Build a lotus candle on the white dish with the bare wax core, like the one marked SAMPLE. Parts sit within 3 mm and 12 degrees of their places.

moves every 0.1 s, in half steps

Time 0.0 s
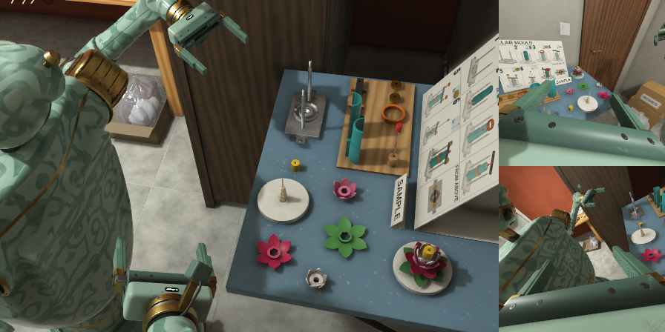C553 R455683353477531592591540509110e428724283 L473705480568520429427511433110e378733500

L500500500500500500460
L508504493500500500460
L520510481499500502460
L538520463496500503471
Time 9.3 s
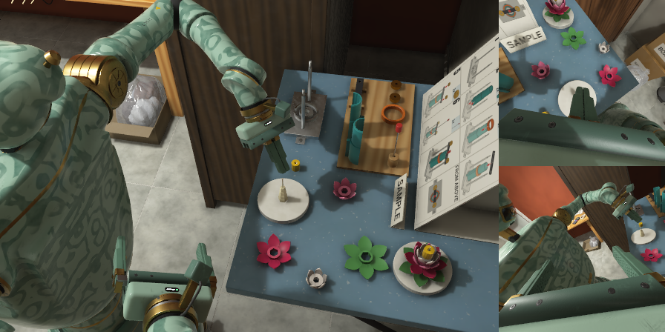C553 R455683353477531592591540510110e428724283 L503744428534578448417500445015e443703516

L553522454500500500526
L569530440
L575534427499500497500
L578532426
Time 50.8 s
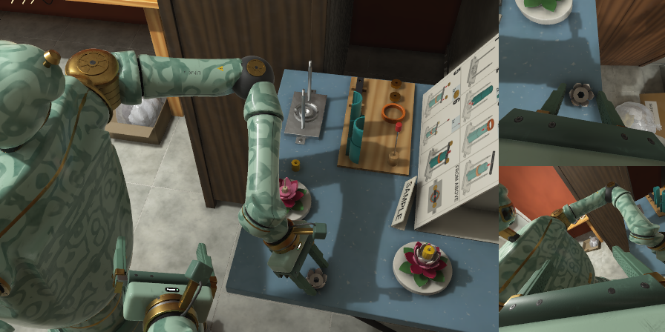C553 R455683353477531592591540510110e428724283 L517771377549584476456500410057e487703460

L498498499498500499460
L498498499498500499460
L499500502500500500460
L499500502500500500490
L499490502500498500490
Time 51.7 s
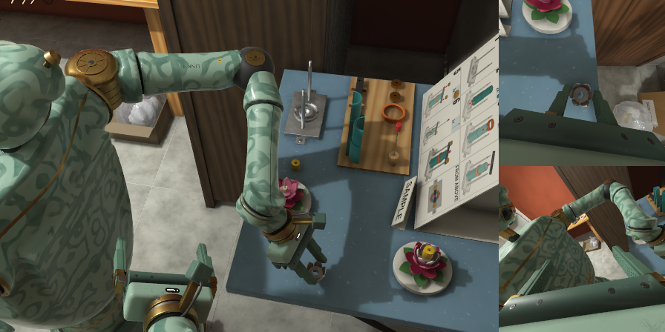C553 R455683353477531592591540510110e428724283 L517761379549583474454500411043e487698464

L478442569502516501500
L474462587502518501500
L472472595500518500500e451474605
L472474595499518502500
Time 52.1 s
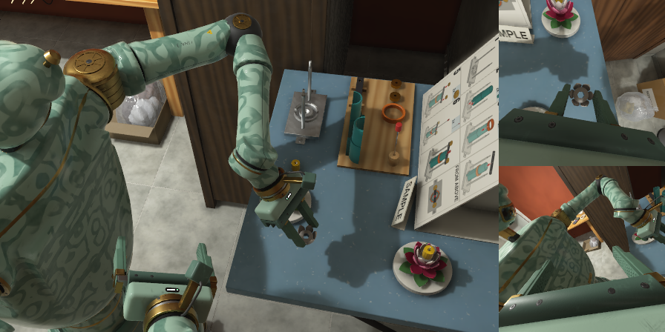C553 R455683353477531592591540510110e428724283 L512752396546583469444500417043e480692484

L471472597499518502500
L471472597502518501500
L472474595500518500500
L474478587500516500500
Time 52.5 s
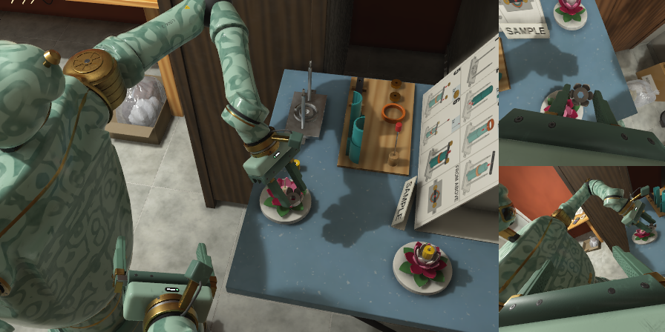C553 R455683353477531592591540510110e428724283 L506746416541583463433500426043e464689505

L477480575500514500500
L484490557502510501500
L492504531501506503500
L497510512
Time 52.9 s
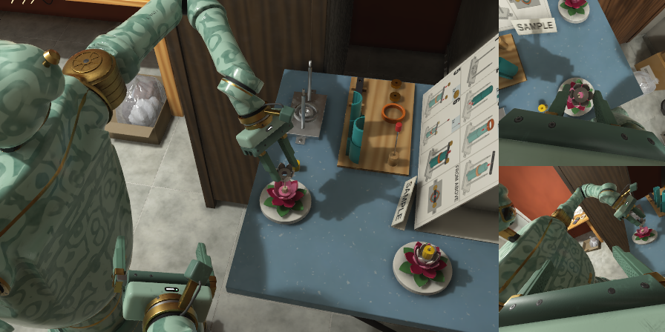C553 R455683353477531592591540510110e428724283 L503744428538584460428500431043e451688514

L500508504
hold
hold
hold
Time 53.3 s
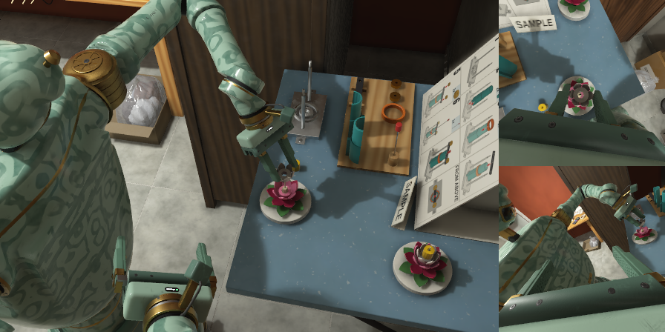C553 R455683353477531592591540510110e428724283 L503745428538584460428500431043e450689514

hold
L498514499501502498500
L499528497
L501540498498502499500
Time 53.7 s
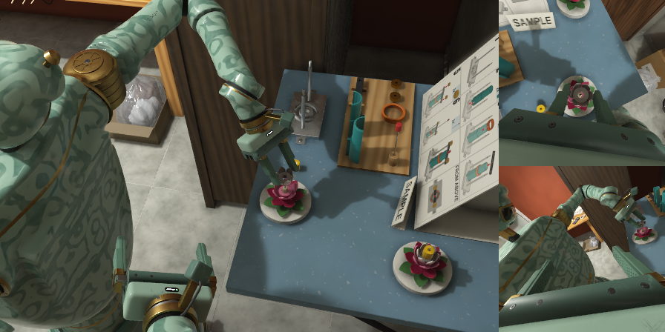C553 R455683353477531592591540509110e428724283 L503749428538584460427501432043e451689514

L500542500
L497536501
L497526501
L498518499
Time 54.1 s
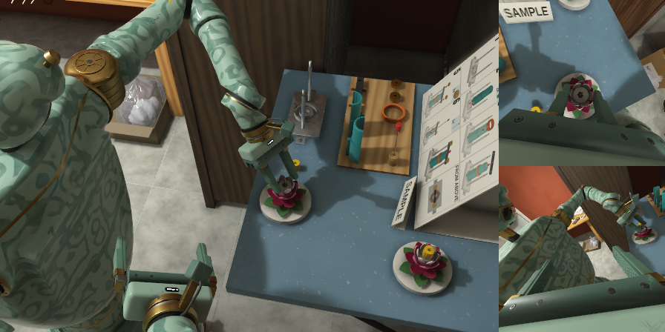C553 R455683353477531592591540509110e428724283 L503756428538583459427500432043e452691513

L500514500
L499508502
hold
L497500501
hold
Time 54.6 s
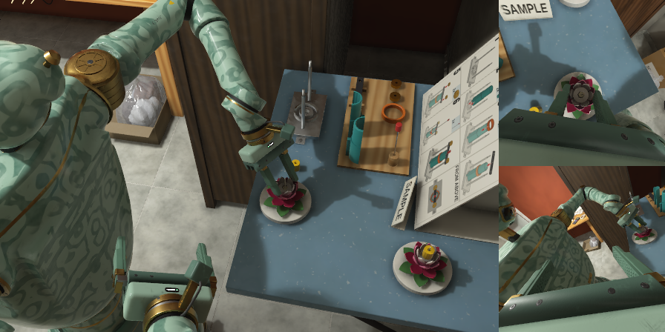C553 R455683353477531592591540509110e428724283 L503758428538583459427500432043e452692513

hold
L500500500502500501510
L500500500502500501509
hold
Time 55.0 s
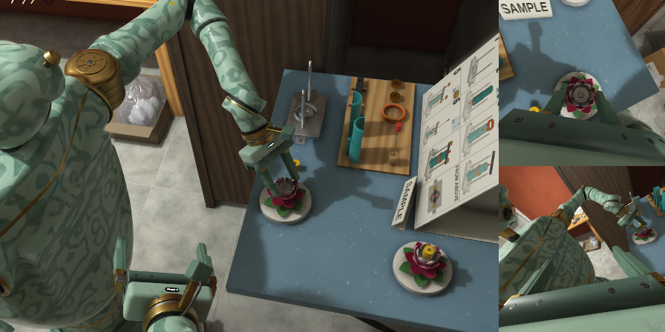C553 R455683353477531592591540510110e428724283 L503758428537584460427500432052e452692513

hold
L498490499
L498474499
L502458510498498499500
L508444530498490499500
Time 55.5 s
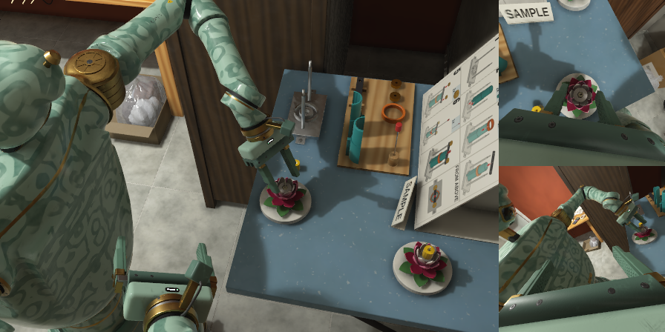C553 R455683353477531592591540510110e428724283 L503753428538584460427500432052e451691514

L514452553499484497500
L521484577499482497500
L525518587498482499482
L523540586498482499500
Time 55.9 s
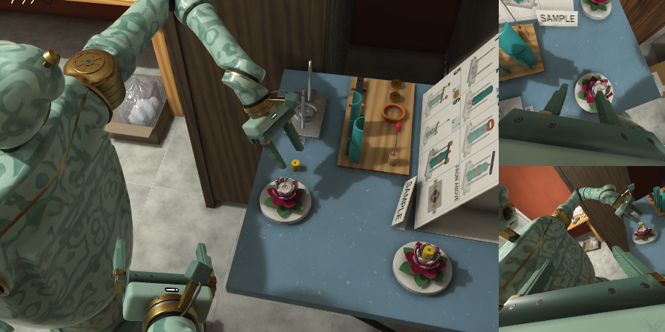C553 R455683353477531592591540510110e428724283 L507748441543583463435500424052e440689519

L517550566501484498500
L510556540501486498500
L505548518500490500500
L501534507500496500500
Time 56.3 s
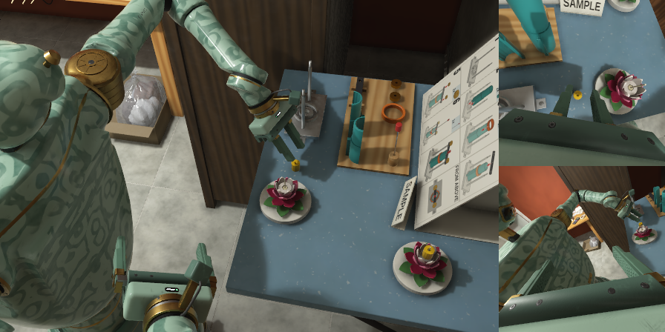C553 R455683353477531592591540509110e428724283 L510760453547582468444500417034e438690520

L499518502
hold
L498502499
hold
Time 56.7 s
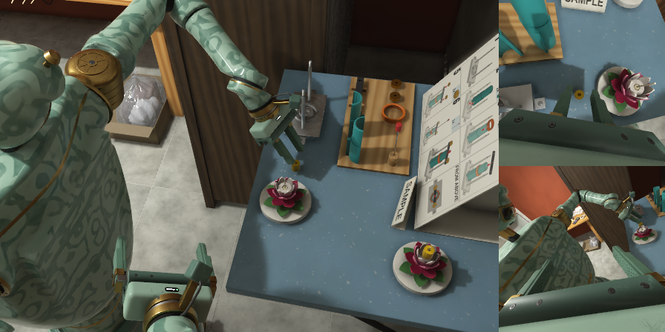C553 R455683353477531592591540510110e428724283 L510763453547582468444501417034e438690520

hold
hold
L503508499
L505520498498498499500
L504528500
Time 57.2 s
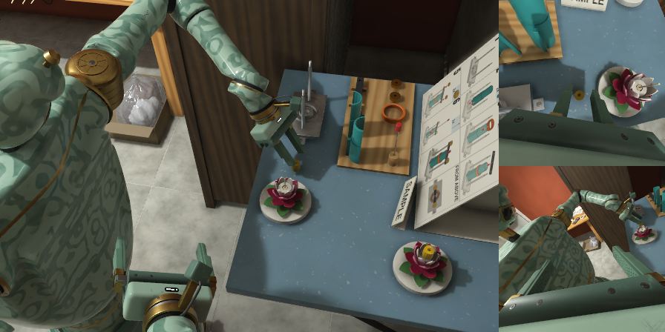C553 R455683353477531592591540509110e428724283 L511765453548582468444500417034e440691519

L501530498
L500524500
L497516501
L500508500
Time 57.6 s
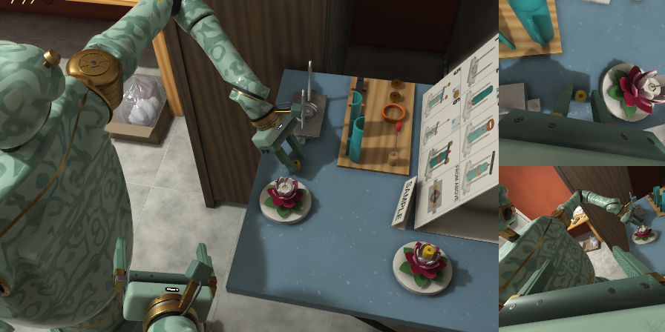C553 R455683353477531592591540509110e428724283 L511770452548582468445500417034e442692518

hold
hold
hold
L497498501500500500466
hold
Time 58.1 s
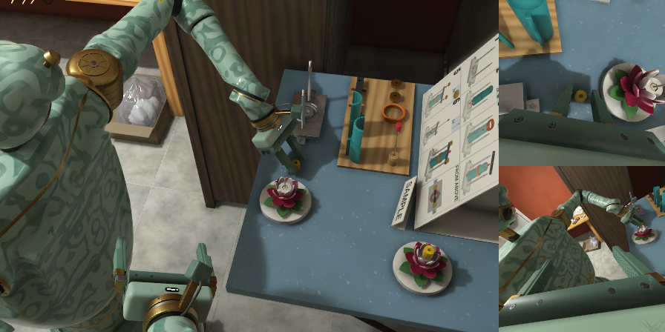C553 R455683353477531592591540510110e428724283 L511771452548582468445500417034e442692518

L500500500
hold
L500488500
L498470499
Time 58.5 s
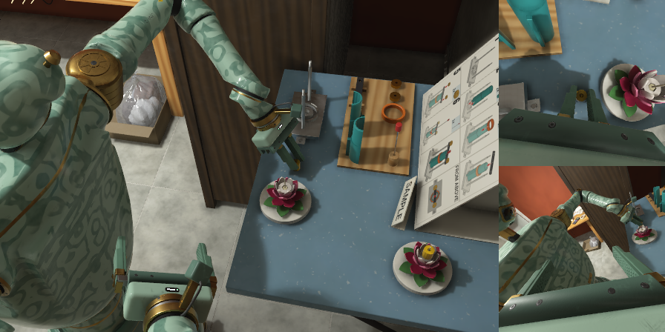C553 R455683353477531592591540510110e428724283 L511770452548582468445500417020e442692518

L492448485500506500500
L480430459500514500500
L470420439500522500500
L464420427500524500500
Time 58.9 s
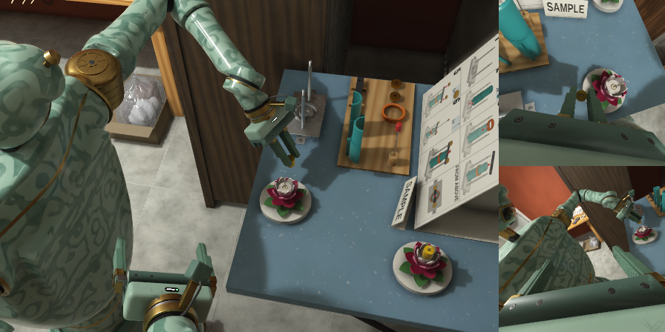C553 R455683353477531592591540510110e428724283 L507755444544582463436500423020e439690519

L465426430500524500500
L468436438500522500500
L476454453499518502500
L484482473499510502500
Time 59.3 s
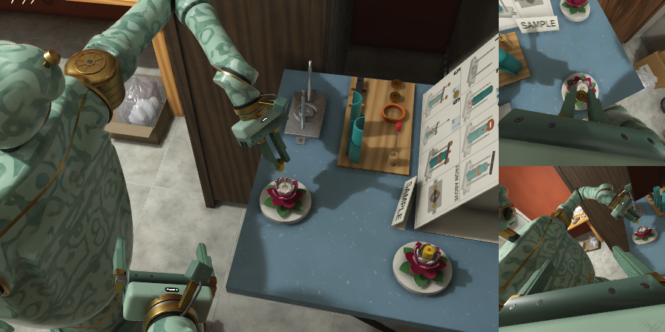C553 R455683353477531592591540510110e428724283 L501743432538582458426500433020e443689518

L494500486498504499500
hold
hold
L498500499
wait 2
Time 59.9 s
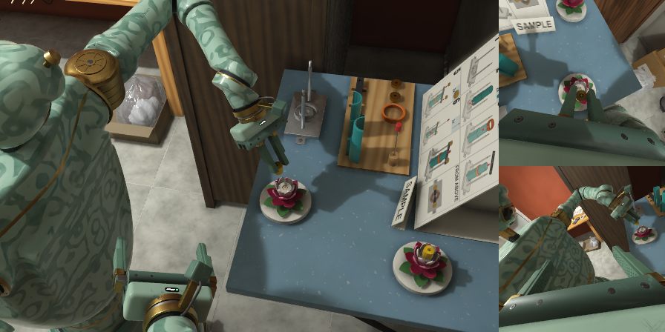C553 R455683353477531592591540510110e428724283 L500744431538582457425500434020e444689518

hold
L510500489500502500500
L518502480
L518504482502502501500
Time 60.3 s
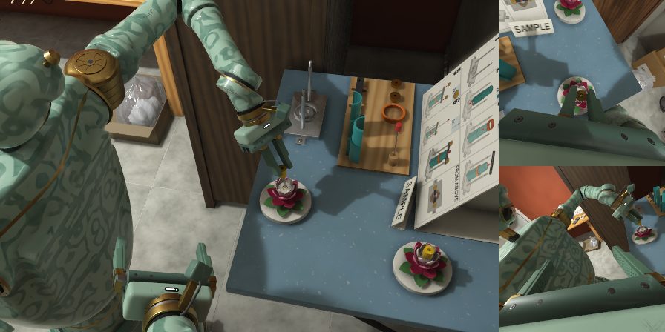C553 R455683353477531592591540509110e428724283 L503744428538582457425500434020e447690516

L510506489
L502506496
L498510499
L500516500
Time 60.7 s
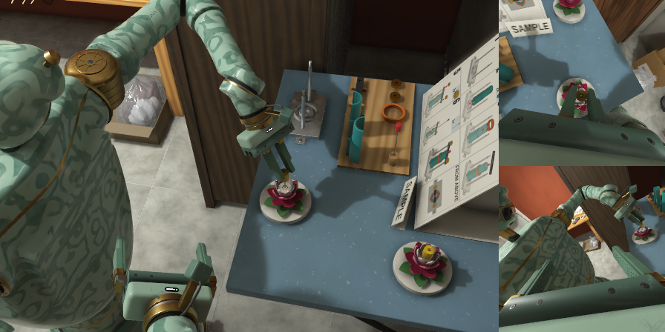C553 R455683353477531592591540509110e428724283 L503746427537582457424500435020e449690515

L500524500
L498526499
L497526501
L499524502
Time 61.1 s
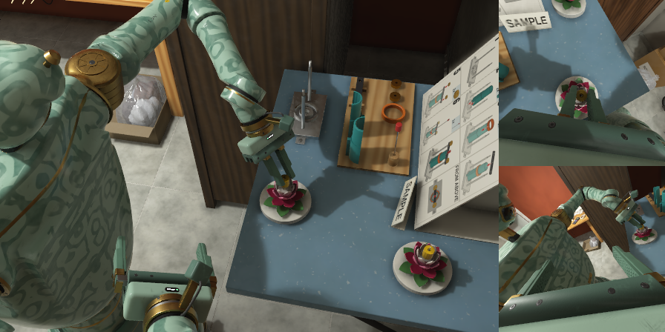C553 R455683353477531592591540509110e428724283 L503752427538582457424500435020e450691514

L500520500
L500512500
L499506502
hold
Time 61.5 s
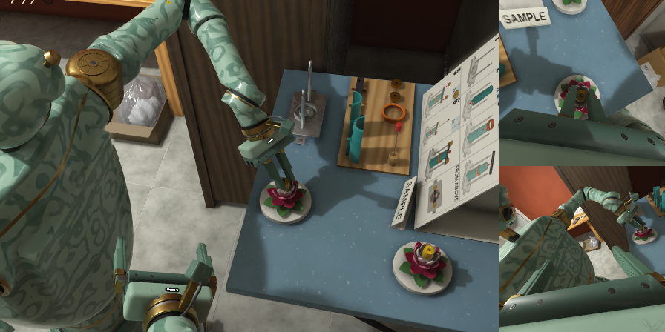C553 R455683353477531592591540510110e428724283 L503754427537582457424500435020e450692514

hold
L498498499
hold
L498498499500500500510
L500498500500500500507
hold
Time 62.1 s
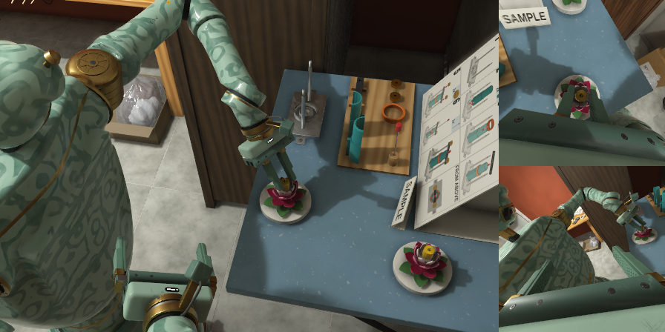C553 R455683353477531592591540510110e428724283 L503754427538582457424500435027e450692514

hold
L498498499
L498486499
L497468501500500500540
L494442508500500500540
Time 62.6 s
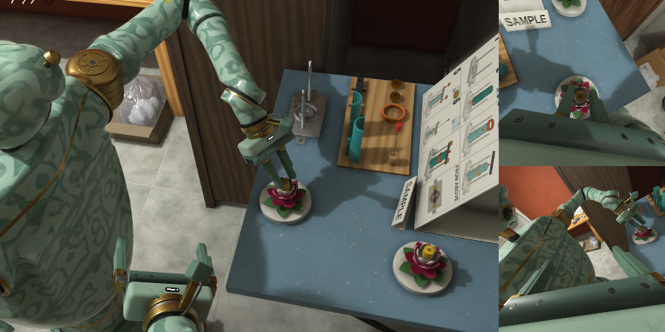C553 R455683353477531592591540510110e428724283 L503751427538582457424500435041e450691515

L489422514500500500540
L482412518498500499540
L482414518499500502529
L485426517
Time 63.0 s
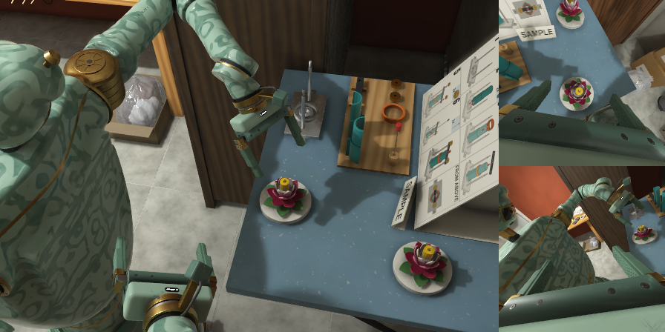C553 R455683353477531592591540510110e428724283 L500734431538582456425500434110e443688518

L488438512500502500500
L491458509
L495476506
L499490502
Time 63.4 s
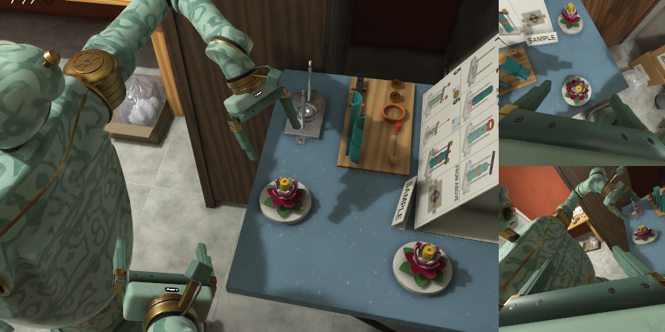C553 R455683353477531592591540510110e428724283 L498725433537582456424500435110e440687519

L500496500
hold
hold
hold
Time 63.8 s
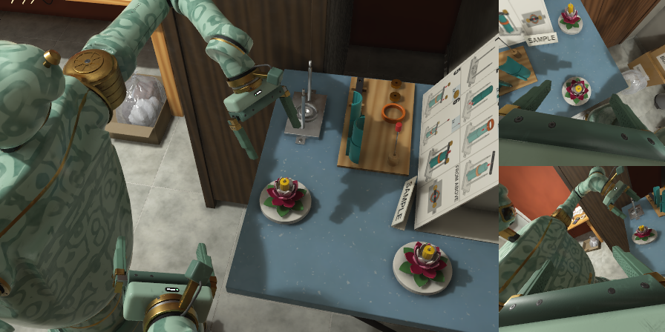C553 R455683353477531592591540510110e428724283 L498724433537582456424500435110e440687519

hold
hold
hold
hold
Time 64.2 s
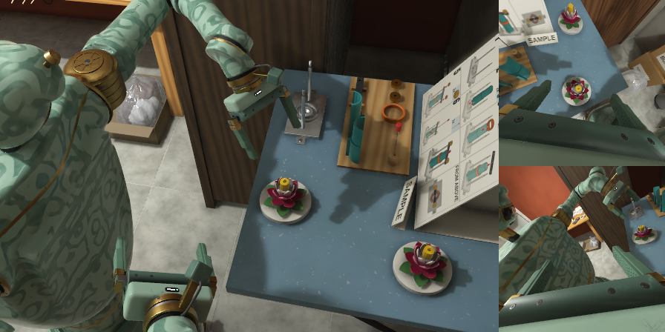C553 R455683353477531592591540510110e428724283 L498724433537582456424500435110e440687519

done
